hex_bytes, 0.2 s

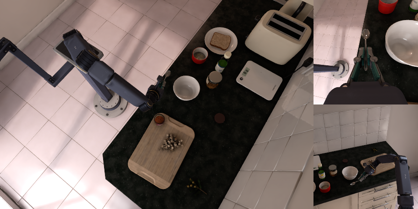R 11 953 438, 33 59 73, 90 3 -43, 6. Camera 1029, -2 95 32, 100 2 0

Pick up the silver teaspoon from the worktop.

83C8496B97B86AD8B7FFF
